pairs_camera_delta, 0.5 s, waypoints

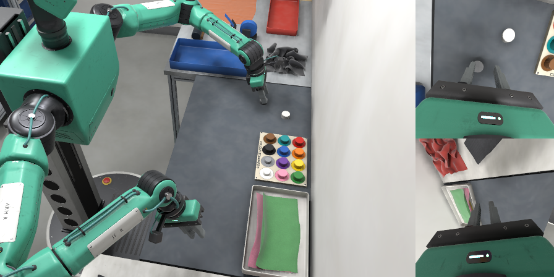R -30 252 1032, 42 65 63, -89 17 43, 20. L 225 -169 1536, 34 67 66, -19 74 -65, 44. Base. Camera 1092, 0 -66 -75

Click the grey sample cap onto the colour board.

R: position x=+0 y=+1 z=+0 | L: position x=+0 y=+3 z=+27 rotation rx=+0.1 ry=+0.4 rz=+0.2 | base forward=+0 left=-1 turn_left=+0.0
